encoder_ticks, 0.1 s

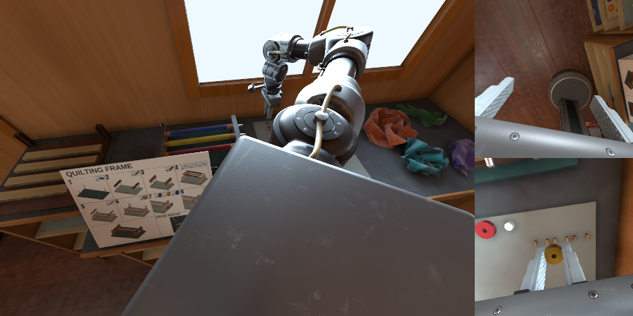R joints 92 98 -107 79 -75 2 -148, 252 -745 143, 0 -1 -100, 64 -77 0, 23. L joints 135 33 -130 94 -76 35 142, 539 332 417, 0 0 -100, 0 -100 0, 110. Torso joints 863. Base. Head -64 53. Camera 82 -68 701, 26 -55 -80, -90 -44 0
3094,3157,826,2952,1198,2072,369,23,3581,2423,568,3113,1185,2451,3662,110,863,0,0,2048,1318,2647

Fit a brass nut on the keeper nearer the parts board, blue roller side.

3083,3079,850,2930,1180,2082,334,0,3582,2423,568,3113,1185,2451,3662,110,863,0,0,2048,1318,2647
